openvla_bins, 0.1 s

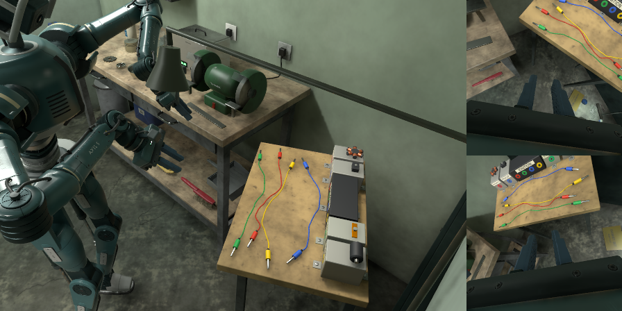R -156 22 990, 68 46 57, -12 84 -54, 26. L -156 -143 1219, 55 61 57, 12 62 -78, 26. Base. Camera 897, 3 -78 -62

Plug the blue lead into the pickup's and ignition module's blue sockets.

126 130 129 117 126 135 61 128 128 128 128 128 128 60 128 128 128
